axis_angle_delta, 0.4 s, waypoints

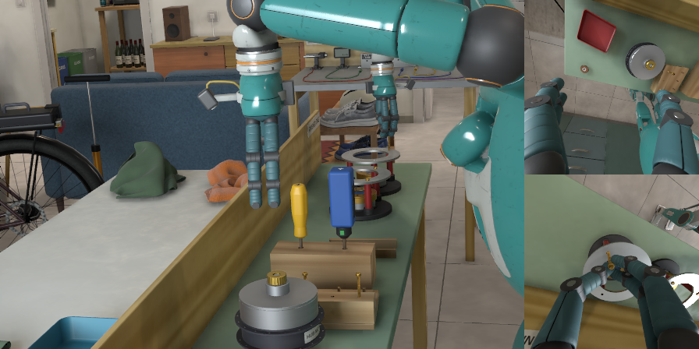R 255 -679 145, -2 12 -99, -29 95 12, 0, tips 0 -5 146, 12 7 146, -12 4 147. L 477 402 330, -1 0 -100, 0 -100 0, 126, tips 0 75 145, 12 -74 147, -12 -74 147. Base. Camera 385 1495 637, 9 -96 -26, -100 -7 -7

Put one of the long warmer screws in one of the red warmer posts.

right position: 0.0 0.0 -2.9; thumb: 0.0 0.4 -0.2; index: 0.0 -0.3 -0.1; middle: 0.0 -0.2 -0.1
left position: 0.0 0.0 0.0
base: 0.0 0.0 0.0
